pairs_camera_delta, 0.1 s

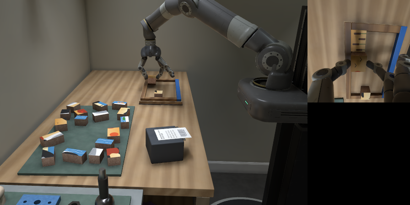R -9 -153 1580, 5 93 37, 100 -3 -6, 42, tips 0 -34 176, 30 115 165, 0 31 178, -30 116 164. Base. Camera 527, 0 -93 -37

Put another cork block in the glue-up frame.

position x=-1 y=+13 z=+6 rotation rx=+0.0 ry=-0.2 rz=+0.5 grip=-15 thumb thumb_x=+0 thumb_y=+2 thumb_z=+0 index index_x=+0 index_y=+4 index_z=-4 middle middle_x=+0 middle_y=-3 middle_z=-1 ring ring_x=+0 ring_y=+1 ring_z=+0
